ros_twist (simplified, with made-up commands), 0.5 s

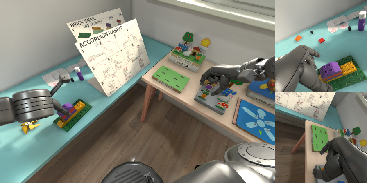R 300 -439 933, 0 1 -100, 100 0 0, 28, tips 15 17 124, 15 76 125, 6 44 74, -10 40 66, -21 39 60. L 478 163 835, 13 -14 -98, -75 -66 0, 61, tips 15 4 124, 15 -101 125, 6 -43 75, -10 -40 66, -21 -39 59. Base. Camera 139 -33 1273, 56 -28 -78, -38 -92 6

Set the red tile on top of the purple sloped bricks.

right_twist: {linear: {x: 0.000, y: 0.000, z: 0.000}, angular: {x: 0.00, y: 0.00, z: 0.00}}
right_gripper: {position: 0.028}
right_thumb: {thumb_x: 0.000, thumb_y: 0.000, thumb_z: 0.000}
right_index: {index_x: 0.000, index_y: 0.000, index_z: 0.000}
right_middle: {middle_x: 0.000, middle_y: 0.000, middle_z: 0.000}
right_ring: {ring_x: 0.000, ring_y: 0.000, ring_z: 0.000}
right_little: {little_x: 0.000, little_y: 0.000, little_z: 0.000}
left_twist: {linear: {x: 0.164, y: 0.113, z: -0.017}, angular: {x: 0.14, y: 0.13, z: 0.12}}
left_gripper: {position: 0.031}
left_thumb: {thumb_x: 0.000, thumb_y: -0.021, thumb_z: -0.032}
left_index: {index_x: 0.002, index_y: 0.037, index_z: -0.035}
left_middle: {middle_x: 0.000, middle_y: 0.000, middle_z: 0.000}
left_ring: {ring_x: 0.000, ring_y: 0.000, ring_z: 0.000}
left_little: {little_x: 0.000, little_y: 0.000, little_z: 0.000}
cmd_vel: {linear: {x: 0.000, y: 0.000}, angular: {z: 0.000}}
